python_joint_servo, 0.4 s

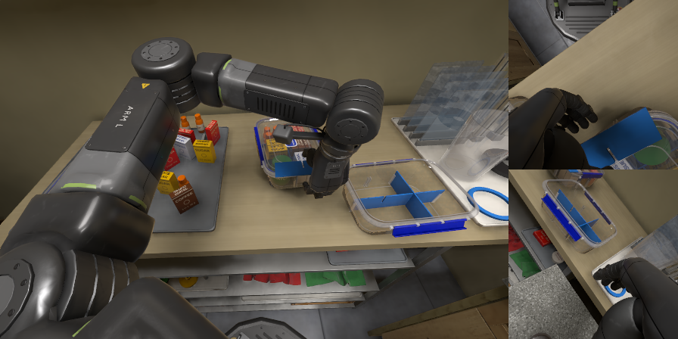R joints 97 76 -76 88 117 -80 -46, 460 -399 1021, 0 0 -100, 50 86 0, 96, tips 15 -12 123, 21 106 124, 4 106 125, -13 107 122, -28 104 102. L joints 108 30 -98 110 89 -92 -60, 450 141 964, 59 50 -64, 49 41 77, 58, tips 15 -10 125, 21 -83 126, 4 -83 125, -13 -84 122, -28 -86 109. Torso joints 249. Base. Head 34 43. Camera 100 44 1338, 55 41 -73, 55 -83 -5
right.servo_j([1.685, 1.330, -1.327, 1.539, 2.041, -1.397, -0.808])
right.gripper.move(0.096)
right.move_thumb(0.015, -0.012, 0.123)
right.move_index(0.021, 0.106, 0.124)
right.move_middle(0.004, 0.106, 0.125)
right.move_ring(-0.013, 0.107, 0.122)
right.move_little(-0.028, 0.104, 0.102)
left.servo_j([1.885, 0.524, -1.707, 1.928, 1.553, -1.601, -1.053])
left.gripper.move(0.058)
left.move_thumb(0.015, -0.010, 0.125)
left.move_index(0.021, -0.083, 0.126)
left.move_middle(0.004, -0.083, 0.125)
left.move_ring(-0.013, -0.084, 0.122)
left.move_little(-0.028, -0.086, 0.109)
torso.move(0.249)
base.move(0.000, 0.000, 0.000)
head.move(0.585, 0.751)

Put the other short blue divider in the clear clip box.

left.servo_j([1.884, 0.532, -1.707, 1.937, 1.554, -1.601, -1.052])
left.move_thumb(0.016, -0.010, 0.125)
left.move_index(0.021, -0.084, 0.126)
